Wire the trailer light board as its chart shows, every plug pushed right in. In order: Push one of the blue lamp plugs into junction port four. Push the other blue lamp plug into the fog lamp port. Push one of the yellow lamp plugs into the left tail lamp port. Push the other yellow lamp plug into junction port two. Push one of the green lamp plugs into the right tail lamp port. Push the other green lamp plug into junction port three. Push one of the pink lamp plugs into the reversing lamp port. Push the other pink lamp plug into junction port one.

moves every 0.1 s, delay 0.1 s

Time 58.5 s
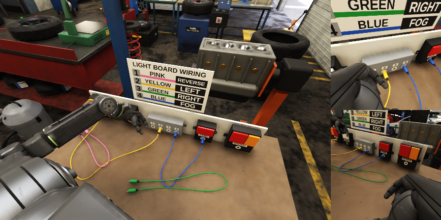C544 R575639257444583503507501600026t512513605i512566605m505537562r492534555l482533550e622551184 L476632354549575456465471411026t512488604i513434606m505464562r492466555l482467550e400593293 E532545

hold
R498500499 L499497498
hold
hold
hold
hold
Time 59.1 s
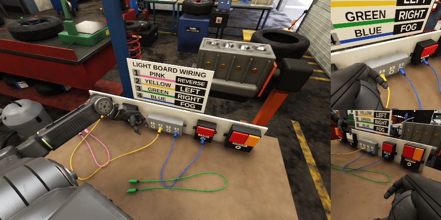C544 R574639257444583503505500600026t512513605i512566605m505537562r492534555l482533550e622552185 L476630354549577458461476411026t512488604i513434606m505464562r492466555l482467550e400593291 E532545

hold
L500500499
L501500498
hold
hold
L500499499
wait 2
B500502501
B500509504
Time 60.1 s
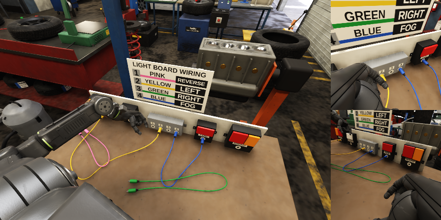C544 R574639257444583503505500600026t512513605i512566605m505537562r492534555l482533550e621552185 L476630353549577458461476411026t512488604i513434606m505464562r492466555l482467550e399594291 E532545

B499520508
L497501501500500499500 B499531513
B498540517
B497548521
B497554524
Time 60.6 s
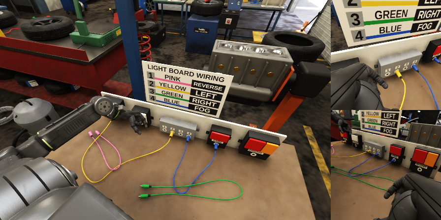C544 R573639257444583503505500600026t512513605i512566605m505537562r492534555l482533550e621552185 L476631354549576458461476411026t512488604i513434606m505464562r492466555l482467550e399594291 E531545

L499499498 B497559526
B497563527
B497565527
B496564527
B496561527
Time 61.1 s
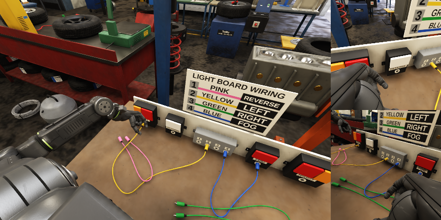C544 R574639256444583503505500600026t512513605i512566605m505537562r492534555l482533550e622552184 L476631353549576458461477411026t512488604i513434606m505464562r492466555l482467550e400594290 E532545

B497558525
B498552522
B498545519
B498536516
B498527512
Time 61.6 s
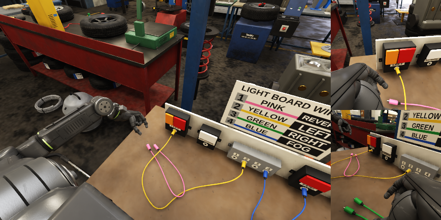C544 R574639256444583503505500600026t512513605i512566605m505537562r492534555l482533550e623552184 L477631353549576458461477411026t512488604i513434606m505464562r492466555l482467550e401594290 E532545

B499516507
B500507503
hold
hold
hold
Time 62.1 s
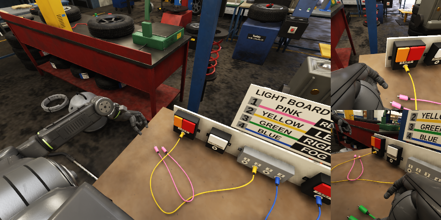C544 R574639257444583503505500600026t512513605i512566605m505537562r492534555l482533550e621552185 L476630353549577458461477411026t512488604i513434606m505464562r492466555l482467550e399594291 E532545

hold
hold
hold
hold
hold
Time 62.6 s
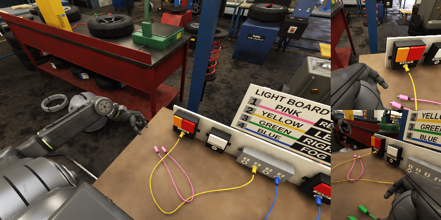C544 R574639257444583503505500600026t512513605i512566605m505537562r492534555l482533550e622552185 L476630353549576458461477411026t512488604i513434606m505464562r492466555l482467550e400594291 E532545

E491500
E468500
E435500
E402500
E376500
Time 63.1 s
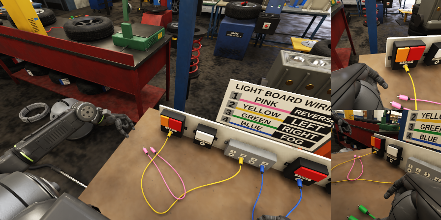C544 R566639272445583490483500599026t512513605i512566605m505537562r492534555l482533550e629552212 L450630345557576470481477405026t512488604i513434606m505464562r492466555l482467550e389594267 E519545

E362500
E362500
E376500
E402500
E437500
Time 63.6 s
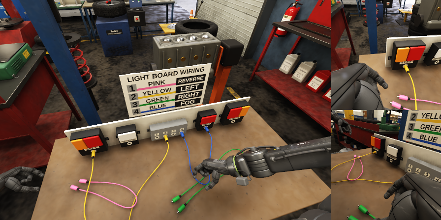C544 R525639304463583458424500565026t512513605i512566605m505537562r492534555l482533550e611552298 L388630287563576513546477415026t512488604i513434606m505464562r492466555l482467550e391594188 E479545

hold
hold
hold
hold
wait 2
R507501502
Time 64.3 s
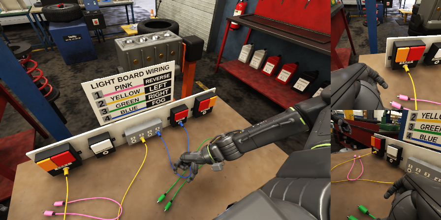C544 R516639306468583454417500556026t512513605i512566605m505537562r492534555l482533550e602552310 L383630274561576520556477420026t512488604i513434606m505464562r492466555l482467550e396594176 E473545

R513504505500501500500
R523510508500503500500
R529517509500504500500
R525522506500504500500
R517519503e502508499
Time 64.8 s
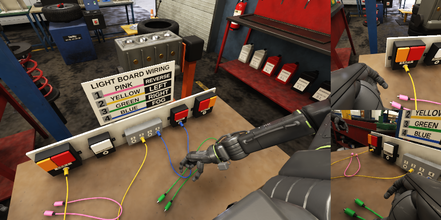C544 R524643309467583455419500559026t512513605i512566605m505537562r492534555l482533550e606553306 L383630274561576520556477420026t512488604i513434606m505464562r492466555l482467550e396594176 E473545

Re497503504
R503506500501501499500
hold
hold
hold
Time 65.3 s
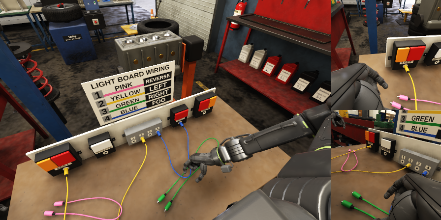C544 R526647310467583456420500560026t512513605i512566605m505537562r492534555l482533550e606554306 L383630274561576520556477420026t512488604i513434606m505464562r492466555l482467550e396594176 E473545

hold
hold
R507501503
R514504505500501500500e500496501
R516510505e497497504
R513511502e489495511
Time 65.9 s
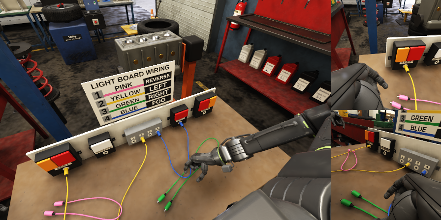C544 R528648311466583456421500561026t512513605i512566605m505537562r492534555l482533550e605554306 L383631274561576520556477420026t512488604i513434606m505464562r492466555l482467550e396594176 E473545

R508509501500501500500e489496512
Re491496510
R501502500501501500500
hold
hold
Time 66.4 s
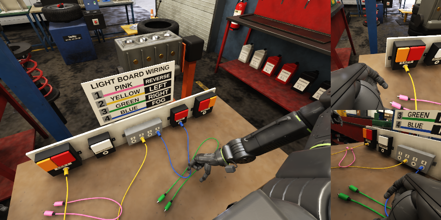C544 R530650311466583456421500562026t512513605i512566605m505537562r492534555l482533550e603553309 L383631274561576520556477420026t512488604i513434606m505464562r492466555l482467550e396594176 E473545

hold
hold
R507499503
R513499506
R514498506
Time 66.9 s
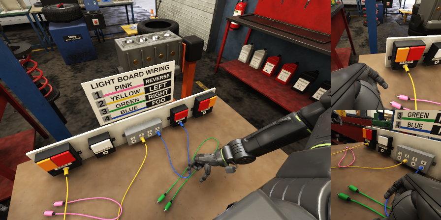C544 R531650312466583457421500562026t512513605i512566605m505537562r492534555l482533550e603552309 L383630274561576520556477420026t512488604i513434606m505464562r492466555l482467550e396594176 E473545

R510498503500500499500
R499498498
R488498493
R481498489e494503507
R483498490501501500500e485498515
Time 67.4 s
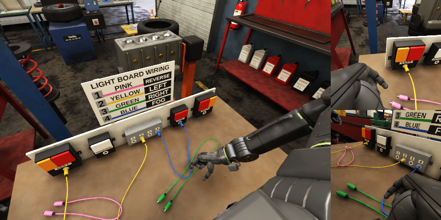C544 R532650312466583457421500562026t512513605i512566605m505537562r492534555l482533550e602551310 L383630274561576520556477420026t512488604i513434606m505464562r492466555l482467550e396594176 E473545

R489499493e485496515
hold
hold
hold
hold
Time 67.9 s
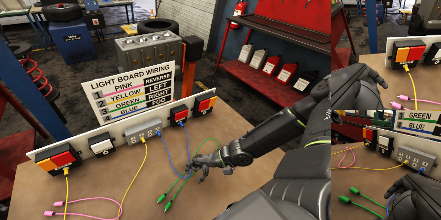C544 R528650310466584457422500563026t512513605i512566605m505537562r492534555l482533550e599550313 L383631273561576520556477420026t512488604i513434606m505464562r492466555l482467550e396594176 E473545

hold
hold
R499499499
hold
hold
hold
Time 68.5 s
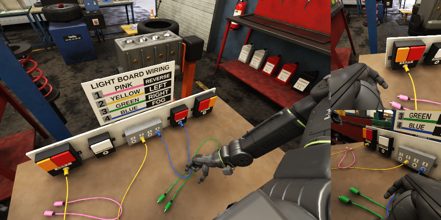C544 R528650310466584457422500562026t512513605i512566605m505537562r492534555l482533550e599550313 L383631274561576520556477420026t512488604i513434606m505464562r492466555l482467550e396594176 E473545

hold
R501500500501501499500
R504501502502501498500
R507502504503502497500
R511504506504504496500
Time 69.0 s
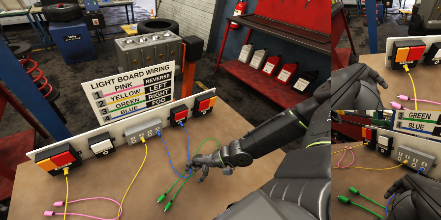C544 R529650311467585459423500563026t512513605i512566605m505537562r492534555l482533550e601551311 L383631274561576520556477420026t512488604i513434606m505464562r492466555l482467550e396594176 E473545

R514506507506505495500
R516507507506506494500
R517509505506506494500
R515510502505507494500e532543436
R511512498504506494500e526554428
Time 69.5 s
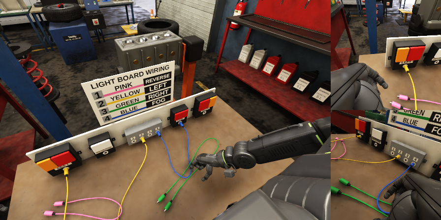C544 R534653314471590468428501569026t512513605i512566605m505537562r492534555l482533550e612560295 L383630274561576520556477420026t512488604i513434606m505464562r492466555l482467550e396594176 E473545

R504513494502505495500e518564421
R496513490500504497500e504570423
R487512486498502499500e490574426
R478510483497500501500e477574431
R471507481496498503500e465572437
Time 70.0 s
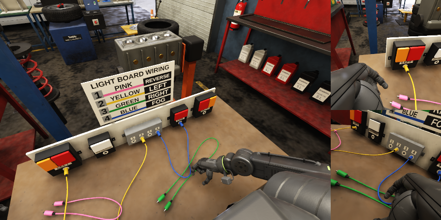C544 R533658310473591469431504573026t512513605i512566605m505537562r492534555l482533550e614587266 L383630274561576520556477420026t512488604i513434606m505464562r492466555l482467550e396594176 E473545

R465504480495496505500e456567445
R463500481495495507500e451560454
R462497482495494508500e450552463
R465495485496494508500e453542471
R470494488497494507500e459532479
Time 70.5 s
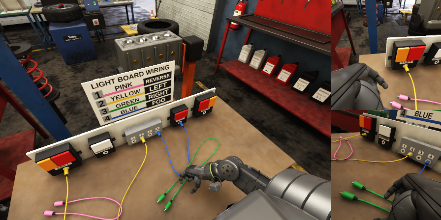C544 R519659303468587462427503568026t512513605i512566605m505537562r492534555l482533550e597610248 L383630274561576520556477420026t512488604i513434606m505464562r492466555l482467550e396594176 E473545

R477494491498495505500e468522486
R486495494e479514491
R493497497500498502500
hold
hold
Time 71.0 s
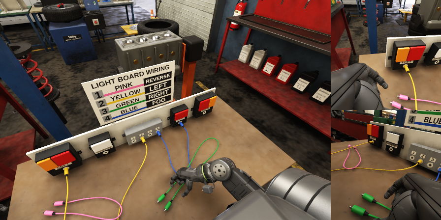C544 R513657301466585459423500564026t512513605i512566605m505537562r492534555l482533550e588616244 L383630274561576520556477420026t512488604i513434606m505464562r492466555l482467550e396594176 E473545

hold
R497509496499500501500t500502500i500499500
R494518492t500506500i500495500
R491526488
R489529487499500501500t500505500i500495500
R490527488t500504500i500496500
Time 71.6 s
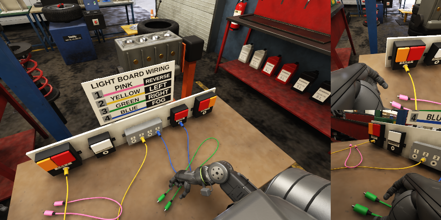C544 R510662298465584458423500564019t512518605i513562605m505537562r492534555l482533550e586617242 L383630274561576520556477420026t512488604i513434606m505464562r492466555l482467550e396594176 E473545

R491523490t500504500i500496500
R495516492t500504500i500496500
R497510495t500505500i500496500
R499505497t500505500i500496500
Rt500504500i500496500
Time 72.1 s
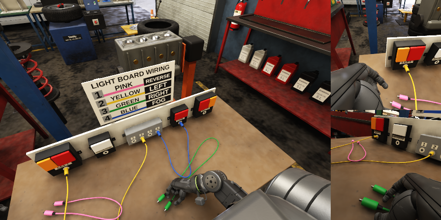C544 R508670295464583458423500564010t512524605i513556605m505537562r492534555l482533550e583618241 L383630274561576520556477420026t512488604i513434606m505464562r492466555l482467550e396594176 E473545

Rt500505500i500495500
Rt499505500i500495500
Rt499505500i500495500
Rt499506499i501495500
Rt499506499i501495500
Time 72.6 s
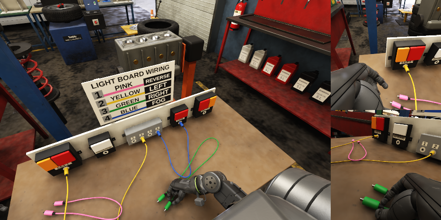C544 R507670295465583458423500564001t514529605i513549605m505537562r492534555l482533550e583618241 L383630274561576520556477420026t512488604i513434606m505464562r492466555l482467550e396594176 E473545

hold
R501500500t499505498i501495498m500500499r500500499l500500499
R501496500t499506498i501495498m500500498r500500498l500500498
R502491501t499508498i501493498m500500497r500500497l501500498
R505481504500504500500t500506498i501494498l501500498
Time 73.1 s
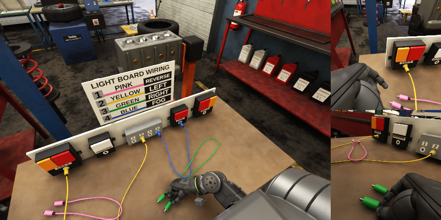C544 R507669295465583458423500564000t513531605i514547606m505537561r492534554l482533549e583618241 L383630274561576520556477420026t512488604i513434606m505464562r492466555l482467550e396594176 E473545

R509474509500510500500m500500497r500500498e501495488
R516469518500521500500t500506498r500501498l500501499
R522470526499530500500i500494498l500501499
R529477534499540499500e490494470
R534485540498547499500e493493475
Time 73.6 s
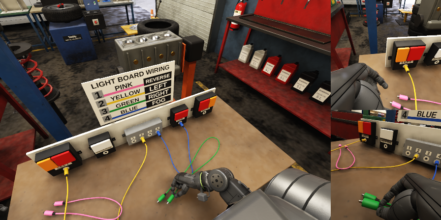C544 R511661300458583464436500577000t513531605i514547606m505537558r492534551l482533547e583616235 L383630274561576520556477420026t512488604i513434606m505464562r492466555l482467550e396594176 E473545

R537491544498551499500e493496481
R539494548497554499500e488501488
R541496552497554499500t500507498i501493498l500500499e481509496
R542496555496555500500m500500499r500500499e477515507
R544496559495553501500e480519522
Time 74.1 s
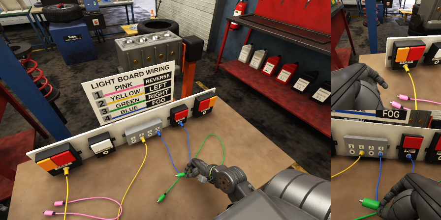C544 R526656320445584498505506600000t513531605i513547606m505537557r492535551l482534546e578617230 L383630274561576520556477420026t512488604i513434606m505464562r492466555l482467550e396594176 E473545

R546496562494552502500e487519537
R548496565493549504500e489520548
R549496566492546505500e494517558
R549495567491541507500e492514563
R549495567491537508500e490511567
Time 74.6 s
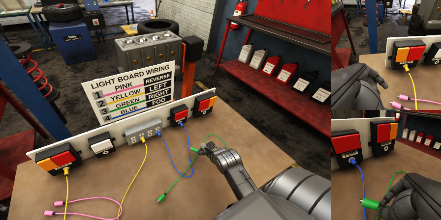C544 R544655346449582525564517575000t512531605i513547606m505537557r492534550l482534546e574624247 L383630274561576520556477420026t512488604i513434606m505464562r492466555l482467550e396594176 E473545

R549495567491532510500e490506569
R549496566491527511500
R547497566491521513500
R544498564492517513500
R534504561493512513500
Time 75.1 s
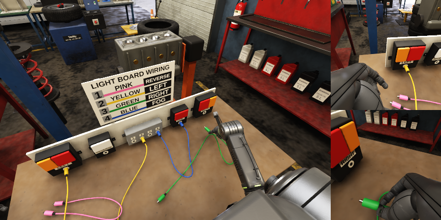C544 R562654372448579534583536543000t512531605i513547606m505537557r492534550l482534546e571624275 L383630274561576520556477420026t512488604i513434606m505464562r492466555l482467550e396594176 E473545

R523509555495509511500
R509515547497505508500
R498517538498503505500
R494514528
R493509519
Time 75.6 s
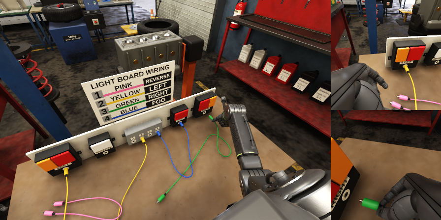C544 R568659392442573534581549532000t512531605i513547606m505537557r492534550l482534546e568618294 L383630273561576520556477420026t512488604i513434606m505464562r492466555l482467550e396594175 E473545

hold
R498502504
hold
hold
hold
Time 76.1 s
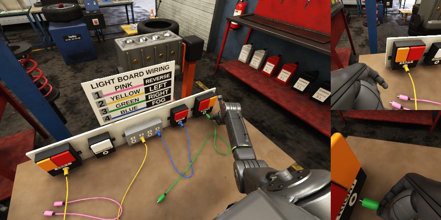C544 R567661395442574535581549531000t512531605i513547606m505537557r492534550l482534546e566616297 L383630273561576520556477420026t512488604i513434606m505464562r492466555l482467550e396594175 E473545

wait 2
R499498502497499499500
R498497505495498498500
R498497506
R498498505497499498500
R498499504
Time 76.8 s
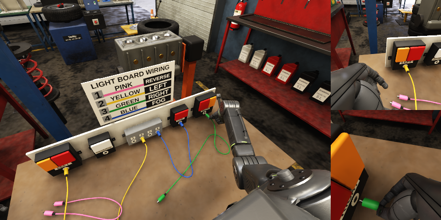C544 R566660397442576531581549531000t512531605i513547606m505537557r492534550l482534546e566614300 L383630273561576520556477420026t512488604i513434606m505464562r492466555l482467550e396594175 E473545

R498499504
R498499504
R498499504
hold
hold
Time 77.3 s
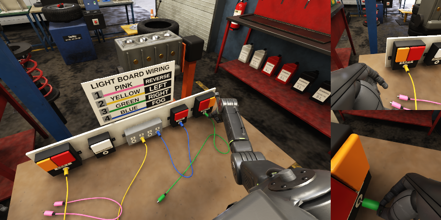C544 R565660399443577530582549530000t512532604i513547606m505537557r492534550l482534546e565613302 L383630273561576520556477420026t512488604i513434606m505464562r492466555l482467550e396594176 E473545

hold
hold
R498500501t502510497i502490496
R496500503t503514495i503486494m500500499r500501499l500501499
R495500504t503516494i503484493m500500498r500501498l500501498
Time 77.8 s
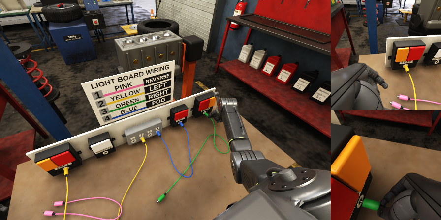C544 R565660399443577530582549530000t511532604i514547606m505537556r492535550l482534545e564613303 L383630274561576520556477420026t512488604i513434606m505464562r492466555l482467550e396594176 E473545

R494500505
R494500506m500500498r500501498
R493500506m500501498l500500499
R493499507
R493499507
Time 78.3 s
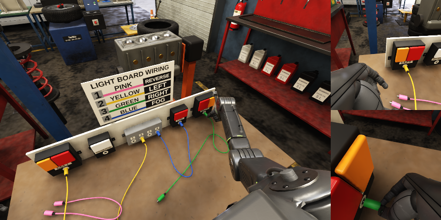C544 R563660401443577530582549530000t510533604i513548606m505538553r492536548l481535543e563612305 L382630274561577520556477420026t512488604i513434606m505464562r492466555l482467550e395594176 E473545

hold
hold
R496499504
hold
hold
hold
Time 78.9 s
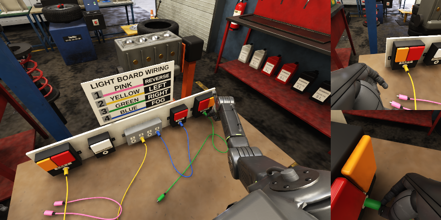C544 R563660402444577530582549530000t510534604i513548606m505538553r492536547l481535543e563612306 L382630274561577520556477420026t512488604i513434606m505464562r492466555l482467550e395594176 E473545

R497499501t504511496i503485495
R499499498t503499499i501498498m500499503r500500501l500500502
R499500496t502484501i499512500m500499507r500498506l500499503
R500500496t502479501i499516499m500499508r500498507l501498506
R502499495t501480501i499517500
R504495495t500490500i499509500r500499503
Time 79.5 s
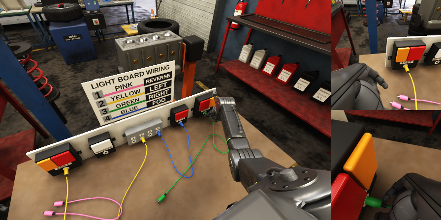C544 R564660400443577530582549530022t513516605i513564605m505536561r492534554l482533548e564613303 L383631273561576520556476420026t512488604i513434606m505464562r492466555l482467550e396594175 E473545

R508490494t500497500i500503500m500500501
R512484493501499499500i500499500m500500501r500500501l500500501
R515477491503497495500
R518470488507493491500
R519469479511485485500e530509467
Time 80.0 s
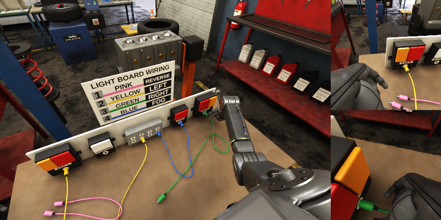C544 R568654397446578531583544534026t513513605i512566605m505536562r492534556l482533550e568614299 L383630273561576520556477420026t512488604i513434606m505464562r492466555l482467550e396594175 E473545

R518470468515476482500e539510453
R514475455518467483500e548508438
R511480445518459486500
R509484440517454490500
R508487440515450494500
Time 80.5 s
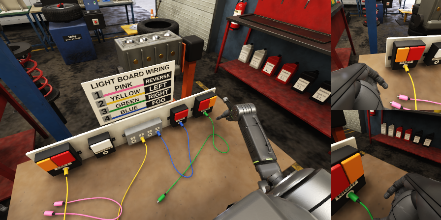C544 R574645381450583527566516574026t513513605i512566605m505536562r492534556l482533550e585616277 L383630273561576520556477420026t512488604i513434606m505464562r492466555l482467550e396594176 E473545

R507489444512448497500
R507490449510447500500e546464466
R507491454508447502500e534469482
R507491458507447503500
R506491463505450504500
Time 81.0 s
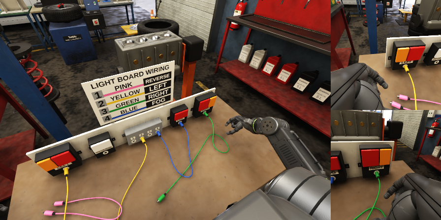C544 R576642360443582498502504600026t513513605i512566605m505536562r492534556l482533550e602605263 L383630274561576520556477420026t512488604i513434606m505464562r492466555l482467550e396594176 E473545

R505491468504453504500e514481515
R504493475503462504500e515479517
R503494482502472503500e514479516
R502497489501483502500e510484511
hold
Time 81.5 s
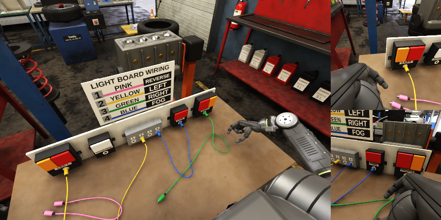C544 R577639349447581474455499589026t513513605i512566605m505536562r492534556l482533550e607598268 L383630274561576520556477420026t512488604i513434606m505464562r492466555l482467550e396594176 E473545

R501499497
hold
hold
hold
B497503502
B490511508
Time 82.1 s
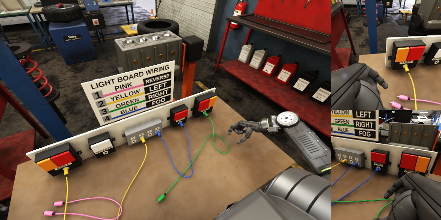C544 R577639349447580472452499588026t513513605i512566605m505536562r492534556l482533550e608597268 L383631274561576520556477420026t512488604i513434606m505464562r492466555l482467550e396594175 E473545

R499498498500500500500 B480523516
B471533522
B465539526
B463540528
B466537526
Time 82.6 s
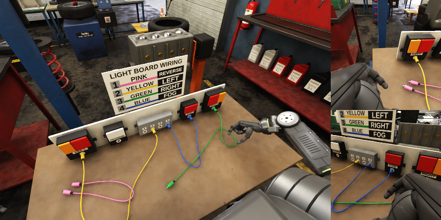C544 R577639348447580472452499588026t513513605i512566605m505536562r492534556l482533550e607597266 L383631273561576520556477420026t512488604i513434606m505464562r492466555l482467550e396594172 E473545

B473530521
B483519513
B493509507
B499511508
B500525517
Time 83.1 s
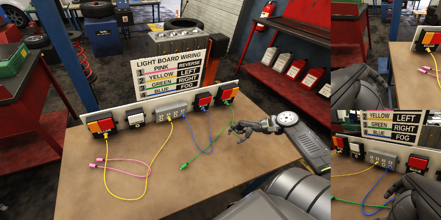C544 R577639349447580472452499588026t513513605i512566605m505536562r492534556l482533550e607597270 L383630274561576521556477420026t512488604i513434606m505464562r492466555l482467550e395594176 E473545

B499539526
B498547532
B497547532
B498540527
R506503501 B499526518
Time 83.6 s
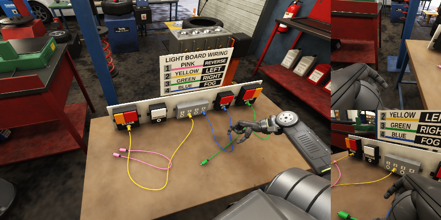C544 R578638349448581472452499588026t513513605i512566605m505536562r492534556l482533550e608597269 L383631274562576521556476420026t512488604i513434606m505464562r492466555l482467550e397594175 E473545

hold
hold
hold
R500499499
hold
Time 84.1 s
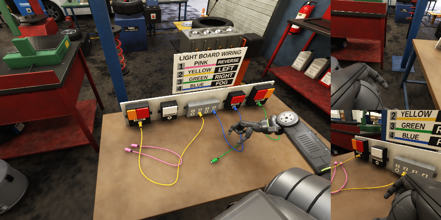C544 R577640349447580472452499588026t513513605i512566605m505536562r492534556l482533550e607597268 L382630273561577520556477420026t512488604i513434606m505464562r492466555l482467550e395594175 E473545

hold
hold
hold
R500506499
R498512497
